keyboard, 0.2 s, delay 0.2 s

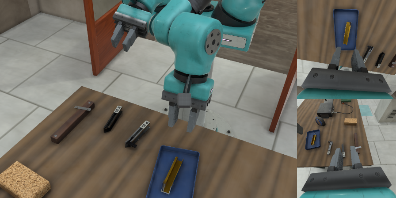R -73 426 764, -41 45 -79, -91 -14 40, 24. L 76 481 513, -10 96 -25, -92 0 40, 31. Camera 625, 0 63 77, 100 0 0

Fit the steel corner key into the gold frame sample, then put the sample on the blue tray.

L> r1
